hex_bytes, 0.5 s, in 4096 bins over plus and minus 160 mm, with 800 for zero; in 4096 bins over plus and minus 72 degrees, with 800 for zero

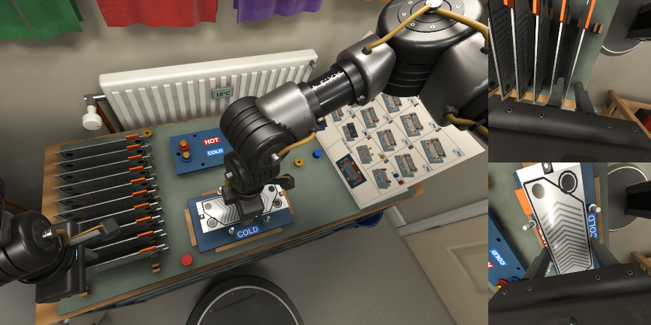R 52 544 178, 1 100 0, 31 -1 -95, 75. L -244 527 39, 0 100 0, 32 0 -95, 22. Base. Camera 638, 10 87 48, 99 -12 0

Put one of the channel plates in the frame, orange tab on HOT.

7FE7FFA118067F37FE6667FB8019007FF801807CC5800800800
